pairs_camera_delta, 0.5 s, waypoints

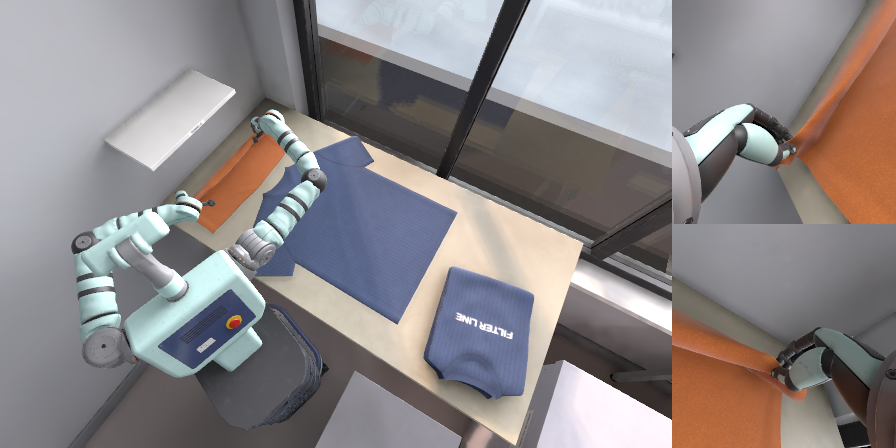R -329 -381 1419, -15 35 93, -59 -78 20, 1, tips 14 36 102, 18 50 105, 4 48 104. L -559 -73 1270, -17 32 93, 62 77 -15, 1, tips 13 -36 103, 17 -50 105, 2 -49 105. Base. Camera 1151, -3 -46 -89

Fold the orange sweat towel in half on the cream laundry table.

R: position x=-2 y=+0 z=+3 rotation rx=-0.1 ry=+0.1 rz=+0.0 grip=-1 thumb thumb_x=+4 thumb_y=+32 thumb_z=-20 index index_x=-2 index_y=-26 index_z=-14 middle middle_x=+0 middle_y=-12 middle_z=-6 | L: position x=-3 y=+0 z=+3 rotation rx=-0.1 ry=+0.1 rz=-0.1 grip=-1 thumb thumb_x=+5 thumb_y=-32 thumb_z=-21 index index_x=-1 index_y=+27 index_z=-14 middle middle_x=+2 middle_y=+12 middle_z=-6 | base forward=-24 left=-7 turn_left=+0.0
